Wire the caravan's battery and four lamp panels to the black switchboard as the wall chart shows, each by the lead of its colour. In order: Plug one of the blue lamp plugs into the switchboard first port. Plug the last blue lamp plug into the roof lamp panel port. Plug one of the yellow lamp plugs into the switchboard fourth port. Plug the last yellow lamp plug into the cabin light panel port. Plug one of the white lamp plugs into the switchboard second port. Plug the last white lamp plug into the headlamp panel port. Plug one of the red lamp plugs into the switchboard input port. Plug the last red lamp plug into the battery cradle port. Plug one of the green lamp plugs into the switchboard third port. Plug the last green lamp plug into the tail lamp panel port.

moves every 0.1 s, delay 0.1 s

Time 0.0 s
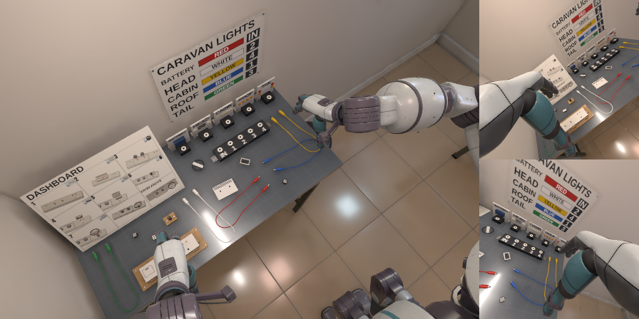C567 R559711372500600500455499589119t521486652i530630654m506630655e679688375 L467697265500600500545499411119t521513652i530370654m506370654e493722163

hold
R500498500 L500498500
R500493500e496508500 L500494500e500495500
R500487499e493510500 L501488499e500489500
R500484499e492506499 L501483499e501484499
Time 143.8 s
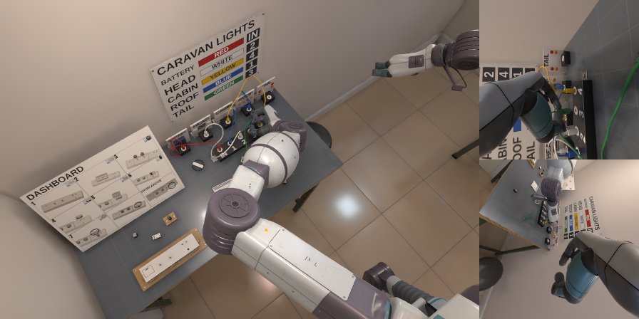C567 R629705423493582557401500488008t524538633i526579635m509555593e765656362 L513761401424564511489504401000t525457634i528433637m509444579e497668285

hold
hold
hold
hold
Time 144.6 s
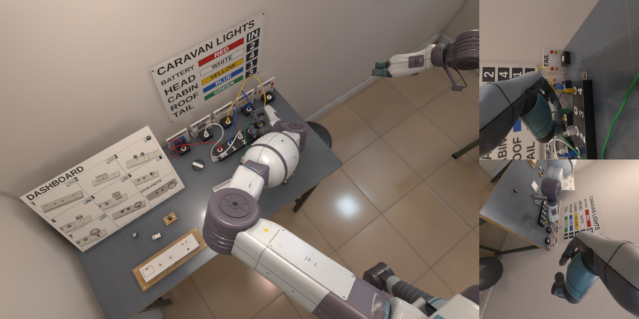C567 R629705423493582557401500488008t524538633i526579635m509555593e764656362 L513761401424564511489503401000t525457634i528433637m509444579e496668285

hold
hold
hold
hold
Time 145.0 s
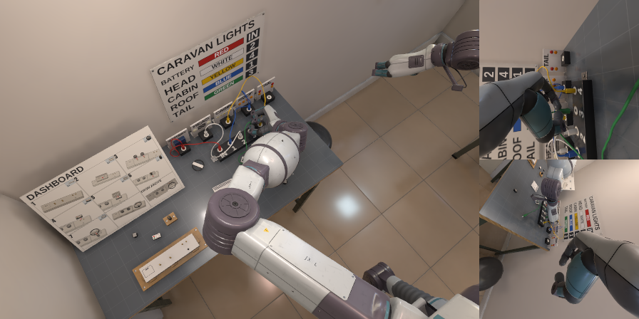C567 R629705423493582557401500488008t524538633i526579635m509555593e765656362 L513761401424564511489503401000t525457634i528433637m509444579e496668285

hold
hold
hold
hold
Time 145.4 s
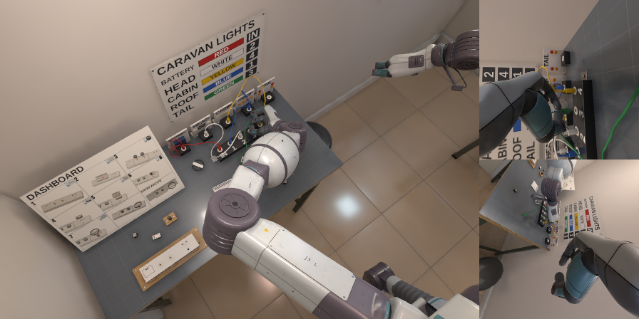C567 R629705423493582557401500488008t524538633i526579635m509555593e765656362 L513761401424564511489503401000t525457634i528433637m509444579e496668285

hold
L499500498505500500500
L498501497509500500500
L498503497507500500500t501488494i502512492
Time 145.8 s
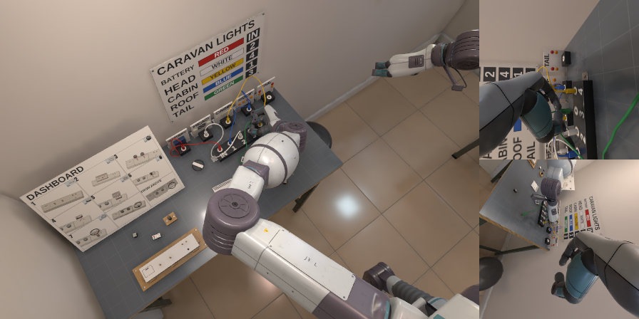C567 R629705423493582557401500488008t524538633i526579635m509555593e764656362 L513761401424564512489506401000t525457634i528433637m509444579e496669285

L498502499t501486493i502514491
L499504500t501487494
L500505500t501489495i499511493
L500505500
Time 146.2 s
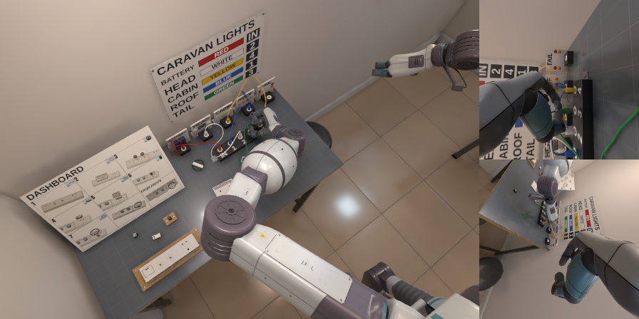C567 R628705423493582557401500488008t524538633i526579635m509555593e764656362 L512762401424563516489512401000t524457634i529433637m509444579e495672282

L500505500
L500505500
L500505500t502487494i503513492
Lt502485493i503515491e500499501
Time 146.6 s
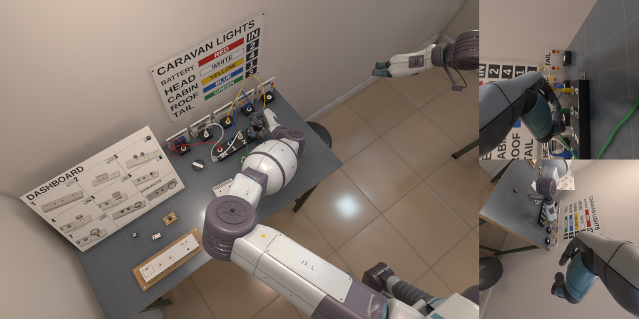C567 R629705423493582557401500488008t524538633i526579635m509555593e765656362 L513764401424563516489512401000t523457634i527433637m509444579e495673283

L499504500t503483491i504516489
Lt503481491i504518488
Lt504480489i505520486
Lt504479488i505521485
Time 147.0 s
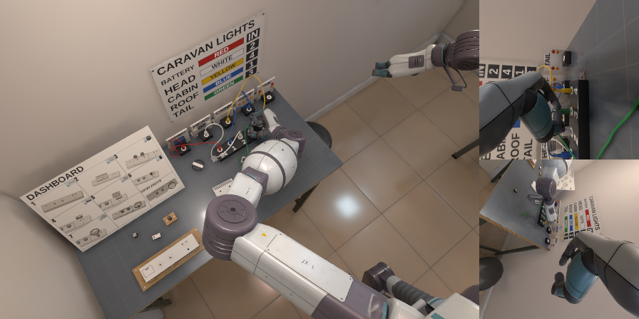C567 R629705423493582557401500488008t524538633i526579635m509555593e764656362 L513764401424563516489512401000t523457634i527433637m509444579e495673283

L499506499
L499508499
L499510498
L499510498
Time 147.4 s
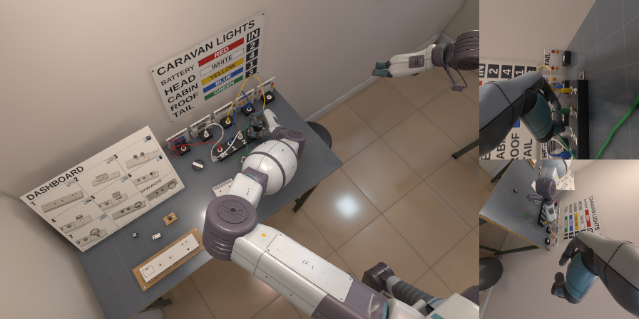C567 R629705423493582557401500488008t524538633i526579635m509555593e765656362 L513764401424563516489513401000t523456634i527433637m509444579e496673283

L499511498
L499509498
L498508497
L498509497
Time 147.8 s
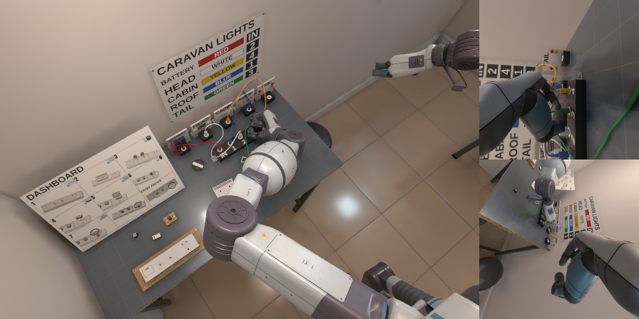C567 R629705423493582557401500488008t524538633i526579635m509555593e764656362 L513766401424563517489513401000t523456633i527433637m509444579e496674283

L497509498
hold
hold
L498509499
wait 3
L498506498t503481490i504518487m500500501
L498503498t503491495i502507493m500501506
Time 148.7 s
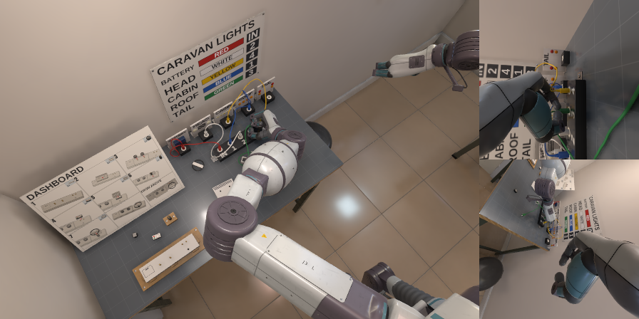C567 R629705423493582557401500488008t524538633i526579635m509555593e764656362 L513766401424563517489513401000t523456633i527433637m509444579e496675283

L498502499t501502499i499494497m500499509
L499500499500500500500t501507501i499489499m500501511e500496500
Lt501508501i499489500m500502506
Lt500505501i499491501m500501505
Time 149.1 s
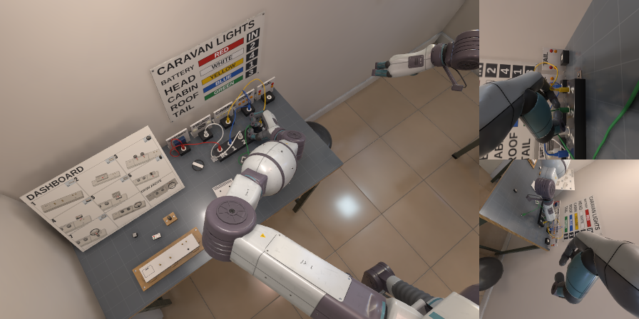C567 R628705423493582557401500488008t524538633i526579635m509555593e764656362 L512766400424563516489512401001t524458633i527427634m509444588e495674283

Lt500501500i500498500
Li500501500
hold
hold
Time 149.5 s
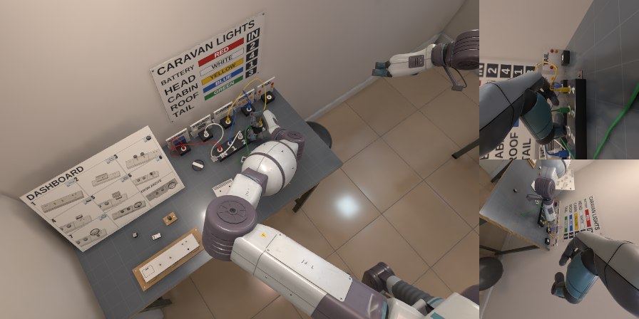C567 R629705423493582557401500488008t524538633i526579635m509555593e765656362 L512766400424563516489513401009t524462634i526421635m509446593e495674283

R506499505499498497500 L508496498
R513497511498495493500 L516491496500500499500
R520495517498489490500 L520482496499500493500
R524495521497483490500 L518475497498500486500e491481490
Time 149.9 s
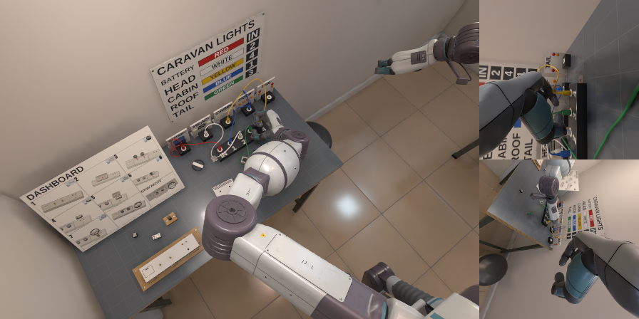C567 R632704426495583556402506483008t524538633i526579635m509555593e764656362 L517763399425564516489513401009t524462634i526421635m509446593e495673283

R526493523496479493500 L513470497497501480500e487476484
R528492524497476498500 L510472496496501475500e484478477
R529492524498475503500 L512478492496500472500e484484474
R530493525500476508500 L515484487497500471500e485488472
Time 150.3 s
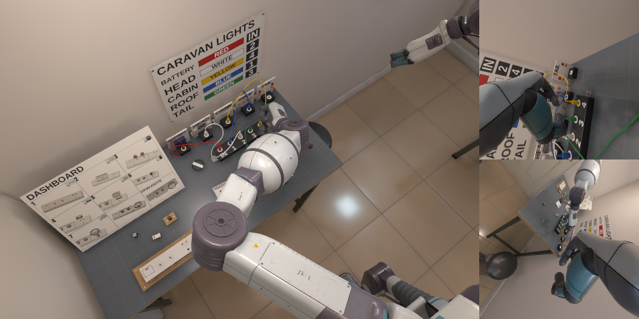C567 R644701435484585550413512452008t524538633i526579635m509555593e765655362 L524752397448584513492511401009t524462634i526421635m509445593e490665276

R528494524502480511500 L518494481497500470500
R525494521504485512500 L519502479497500470500
R519496516503490509500 L519510478496501470500
R513497512502494506500 L518513479496501470500
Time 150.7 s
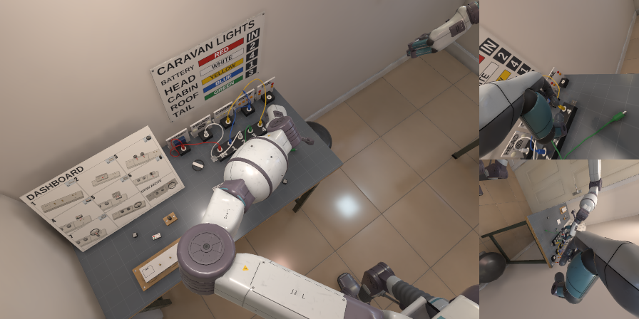C567 R654698444458579545428502430008t524538633i526579635m509555593e767657360 L534751389487599509496508400009t524462634i526421635m509445593e484663264

R507499507501497503500 L516517481496501470500e493508480
L515521483496501470500
L513523487497500472500e497526484
Re500496500 L510524492497500474500e500539484
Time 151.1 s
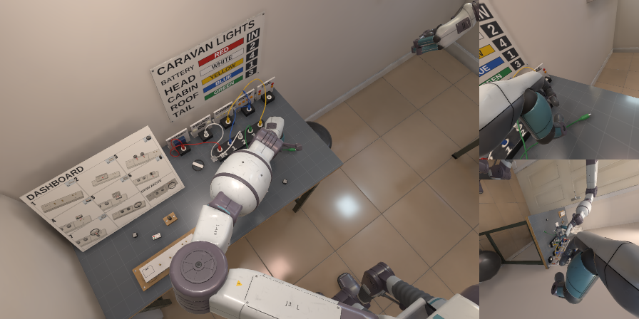C567 R656697446453576544432500427008t524538633i526579635m509555593e767658359 L542758381528596503498503400009t524462634i526421635m509445593e481666256

L507527495497500476500
L504527498498500479500
L504528499499499485500
L504525500
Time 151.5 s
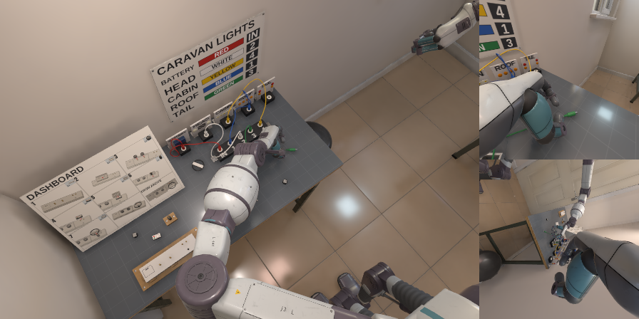C567 R656698446453577544431500427008t524538633i526579635m509555593e767656359 L547768379557582499498500400009t524462634i526421635m509445593e483684251

L504517500500500498500
L503509499
R500500500
hold
